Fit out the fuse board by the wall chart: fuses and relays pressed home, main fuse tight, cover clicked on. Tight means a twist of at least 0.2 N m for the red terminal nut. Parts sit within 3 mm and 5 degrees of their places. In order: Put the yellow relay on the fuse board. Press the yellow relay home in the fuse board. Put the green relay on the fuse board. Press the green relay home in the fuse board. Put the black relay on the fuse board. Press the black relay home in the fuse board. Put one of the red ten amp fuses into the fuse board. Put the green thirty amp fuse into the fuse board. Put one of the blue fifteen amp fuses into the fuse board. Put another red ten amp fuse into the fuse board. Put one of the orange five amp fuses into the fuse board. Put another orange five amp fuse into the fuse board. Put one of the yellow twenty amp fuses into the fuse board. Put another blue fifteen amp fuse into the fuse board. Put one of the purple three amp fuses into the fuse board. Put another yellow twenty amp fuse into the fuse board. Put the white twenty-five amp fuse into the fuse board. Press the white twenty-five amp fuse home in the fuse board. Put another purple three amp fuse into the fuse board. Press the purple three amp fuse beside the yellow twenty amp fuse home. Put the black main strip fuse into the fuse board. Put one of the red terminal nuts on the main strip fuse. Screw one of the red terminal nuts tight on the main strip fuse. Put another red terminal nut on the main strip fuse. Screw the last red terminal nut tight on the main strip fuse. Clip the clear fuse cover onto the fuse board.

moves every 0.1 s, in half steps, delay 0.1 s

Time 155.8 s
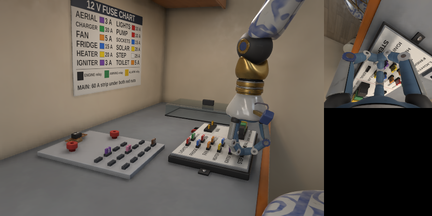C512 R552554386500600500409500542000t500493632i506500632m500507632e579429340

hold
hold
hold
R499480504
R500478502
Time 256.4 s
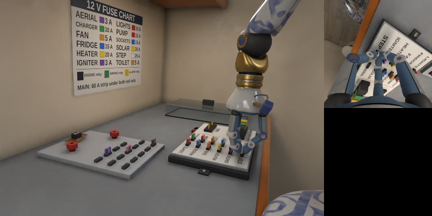C512 R552551388498600494409500541000t500490644i505505644m496504643e579429341

R506490509497500503500
R506490511498500502500
R506490511498500502500
R506490511498500502500
R506490511498500502500
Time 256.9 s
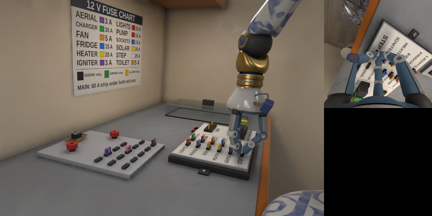C512 R552551388495599490409500542000t500490644i505505644m496504643e579430343

R506490511498500502500
R506490511498500502500
R506490511498500502500
hold
hold
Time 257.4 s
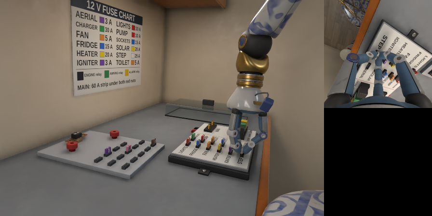C512 R552551388494599488409500542000t500490644i505505644m496504643e579430344

R505490505
R502490500
R499488496502500498500
R497488493
R497488493502500498500
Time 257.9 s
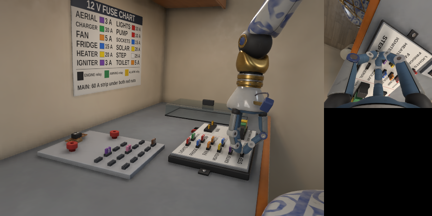C512 R552551388495599489409500542000t500490644i504505644m495504643e579430343

R499488494502500498500
R499488494502500498500
R499488494502500498500
R497488493502500498500
R497490493502500498500
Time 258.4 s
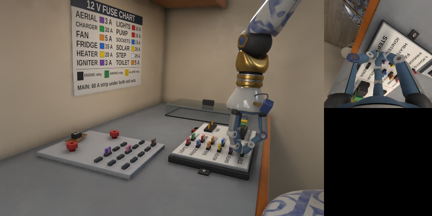C512 R552551387496600492409500542000t500490644i504505644m495504644e579429342

R498490491502500498500
R498488491504500499500
hold
R498490491502500498500
R498490491502500498500
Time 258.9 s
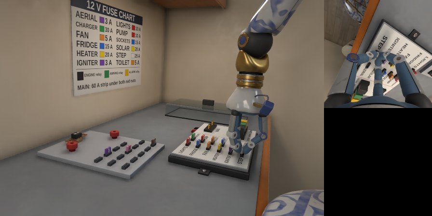C512 R552551387497600495409500541000t500490644i504504644m495504644e579429340

R498488491502500498500
R498488491502500498500
R496488491502502498500
R496488491502502498500
R496488491503500497500
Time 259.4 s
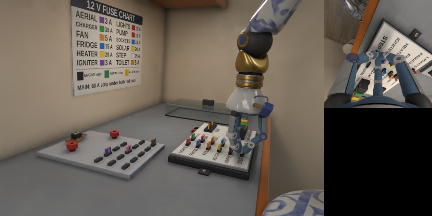C512 R552551387499600498409499542000t500490645i504504644m494504644e579429339

R496488491503500497500
R496488491502500498500
R496488489504500499500
hold
R496488489502500498500
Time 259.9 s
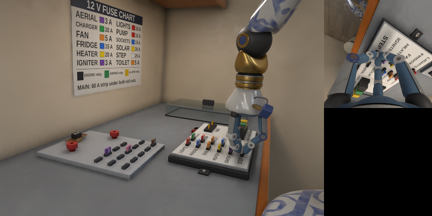C512 R552551387501600502409500541000t500490645i503504644m494504644e579428338

R496490489502500498500
R496488489502502498500
R496488489502502498500
R496490489503500497500
R496488489505500497500
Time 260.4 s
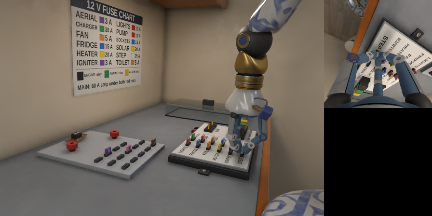C512 R552551387502600505409500541000t500490644i503504644m494504644e579428337

hold
R496488489502500498500m535479459
R494490489502500498500
R494490489504500499500
R494488489504502499500
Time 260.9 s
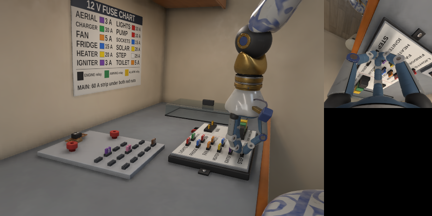C512 R552551387503600508409500541000t500490645i503504643m494504644e579428336

R494488489502502498500
R494490489503500497500
hold
R494490489502500498500
hold
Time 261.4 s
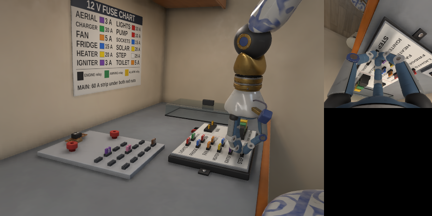C512 R552551387505599511409500541000t500490645i503504643m494504644e579428335

hold
R496490491498502502500
R497490493493502503500
R499490496491500504500
R499490496491500504500
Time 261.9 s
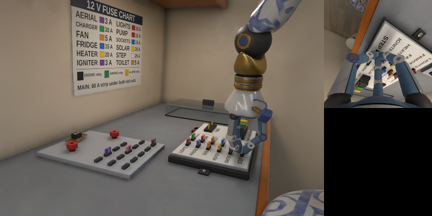C512 R552551387504600508409500541000t500489645i503504643m494504644e579428335

R498492498491500504500
R500492500491500504500
R500492502493502503500
R498492502495502503500
R496492501498500502500
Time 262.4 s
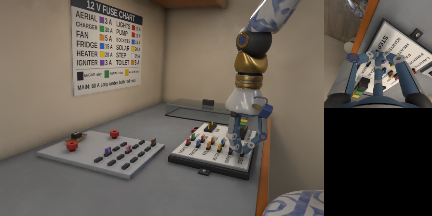C512 R552551387501600501409500541000t500489645i504504643m495504644e579428338

R495492503
R493492505
R491492504
R491492504
R489492506
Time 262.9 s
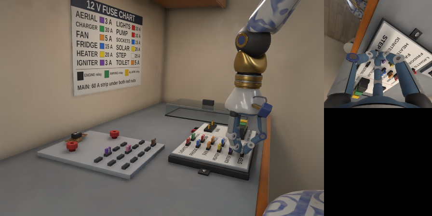C512 R551551388500600500409500541000t500488645i504503643m495503643e579429339

R488492508
R486492507m535481460
hold
hold
R495496503m534482461
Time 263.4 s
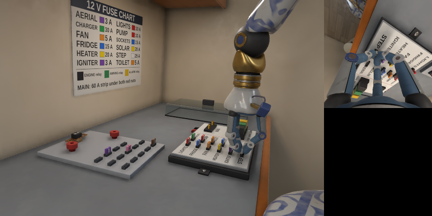C512 R551550388501600500409501541000t500486646i504501643m495501643e578429339

R500498500
hold
hold
R502498498t500528481i472484472m528485472
R505500497t500510495i489494492m511494492
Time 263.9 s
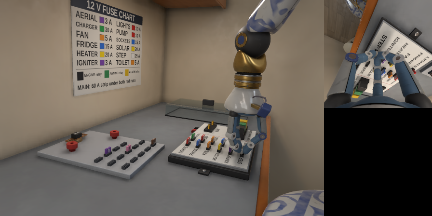C512 R551551388500600500409500541000t500487645i504502643m495501643e579429339

Rt500499500i500499500m500499500
R504500499t500498500i501499500m499499500
hold
Ri499498499m501498499
R503502497498500500500
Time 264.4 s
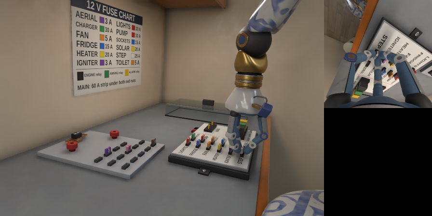C512 R552550388500600501409499541005t500485645i506504645m493504644e579429338

Ri498497498
Rt500502501i499499502m496502502
hold
Rt500503501
R502500498t500499500i500498499m500500501
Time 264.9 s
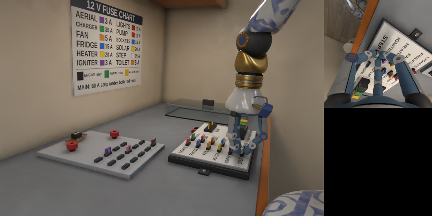C512 R552551387500600500409500541006t500486646i506505647m490506646e579429339

Rt500513492i483488486m518490488
Rt500526482i468479468m533481470
Rt500534473i462475452m539477455
Rt500532475i463476454m537478457
Rm537478459
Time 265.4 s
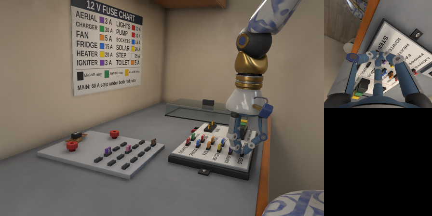C512 R552551387500600500409500541000t500490644i503504645m494504644e579429339

Rt500531476
hold
hold
hold
hold
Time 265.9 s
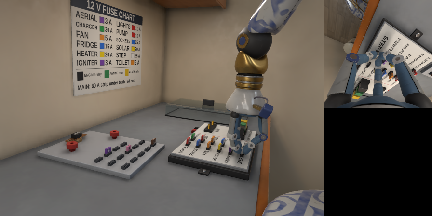C512 R552551387500600500409500541000t500490644i503504645m494504644e579429339

R500494500
R500492500
R502488500
R502486500
Rm536478458
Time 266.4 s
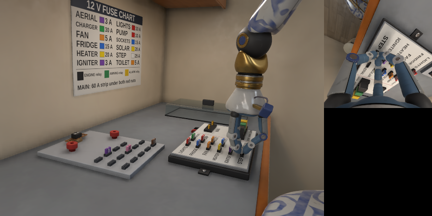C512 R552551387500600500409500541000t500490644i503504645m494504644e579429339

hold
hold
R505488507
R506488511498500502500
R507488514495500503500
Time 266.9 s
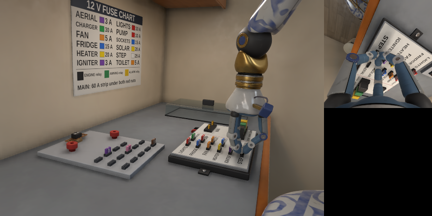C512 R552551388500600499409500541000t500490644i504504645m494504644e579429339

R507488514493500503500t500531475
R507488514493500503500
R507490514493500505500
R507490514493500505500
R507490514493500505500
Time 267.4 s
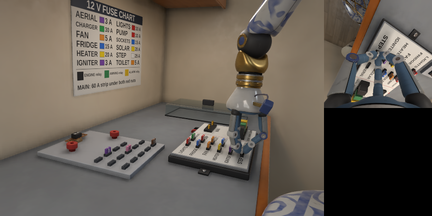C512 R552551388497600492409500541000t500490644i504504645m495504644e579429342

R507490514493500505500
R509492514493500503500
R509492514493500503500
R509492516493500505500
R509492516493500505500
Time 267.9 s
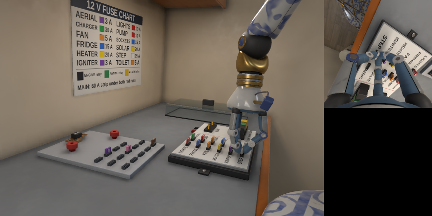C512 R552551388493599484409500541000t500490644i504504645m495504644e579430346

R509494516495500503500
hold
hold
R507492508
R504490501
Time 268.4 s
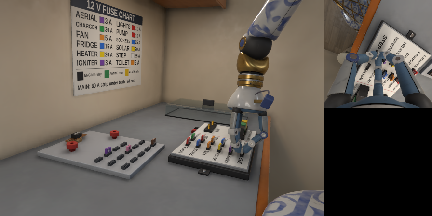C512 R552551388492598481409500541000t500490644i504504645m495504644e579431348

R501490496502500498500
R498488491502500498500
R498488489504500499500
R498488491507500497500
R498488489507500495500
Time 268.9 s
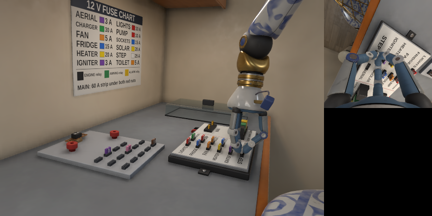C512 R552550388492599485409499541000t500490644i503504645m494504644e579430345

R498488489507500495500
R498488489507500497500
R496488489507502497500
R496488489507502495500
R497488487507500495500i464477455
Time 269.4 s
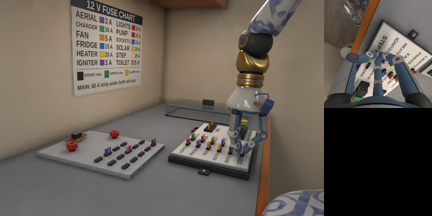C512 R552550388496600492409499541000t500490644i503504645m494504644e579429341

R497490487507500495500
R495490487507500495500
R495488487507500495500
R495490487507502497500
R495490485507502497500
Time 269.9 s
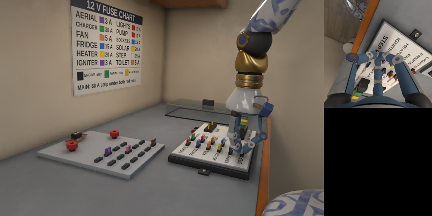C512 R552550387500600500409500541000t500489644i502504645m493504644e579429338

R495490485509500496500
R493490484507500495500
R493490484507502495500
R493490484507502495500
R493490484509500496500
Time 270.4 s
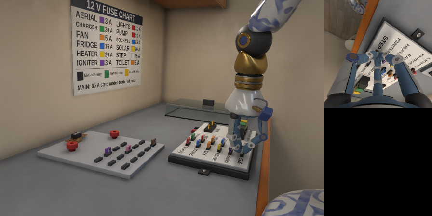C512 R552550387503600507409500541000t500489644i502504644m493504645e579428336

R493490484509500496500m538479457
R493490484509502496500
R493492484507502495500
R493492484507502495500
R493492484507500495500
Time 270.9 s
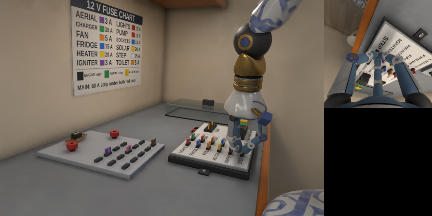C512 R552550387507599515409500541000t500490644i502504644m493504645e580428333

R493492484507500497500
R493492484504502499500
hold
hold
hold
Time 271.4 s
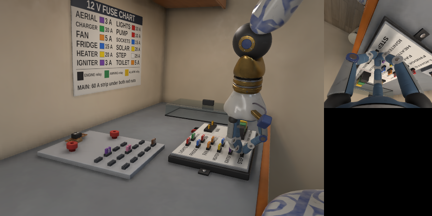C512 R552550387508598519409500541000t500489644i501504644m492504645e580427332

hold
hold
hold
hold
hold
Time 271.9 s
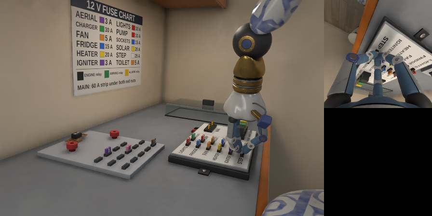C512 R552550387508598519409500541000t500489644i501504644m492504645e580427332

hold
hold
hold
hold
hold
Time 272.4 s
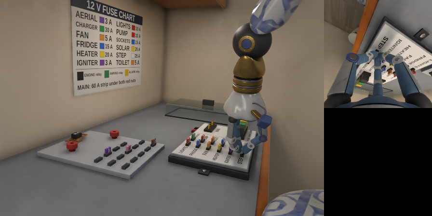C512 R552550387508598519409500541000t500489644i501504644m492504645e580427332

hold
hold
hold
hold
hold
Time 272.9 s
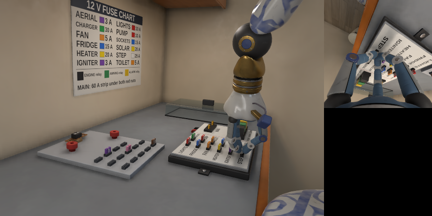C512 R552550387508598519409500541000t500489644i501504644m492504645e580427332

hold
hold
hold
hold
hold
hold
